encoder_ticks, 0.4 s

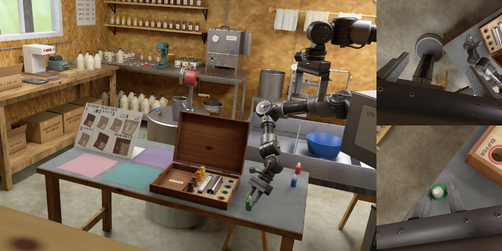R joints 56 62 -107 119 -9 -50 -81, 451 -333 70, 57 7 -82, 12 -99 0, 29. L joints 159 -17 -138 70 -17 83 -153, 452 -70 653, 0 0 -100, 0 -100 0, 110. Torso joints 859. Base. Camera 1311 874 924, -38 -87 -32, -92 38 6
2688,2755,832,3398,1946,1476,1131,29,3861,1855,477,2845,1853,2997,313,110,859,0,0,2048

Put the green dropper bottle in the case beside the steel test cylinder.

2738,2797,834,3432,1849,1440,1280,27,3861,1855,477,2845,1853,2997,313,110,859,0,0,2048
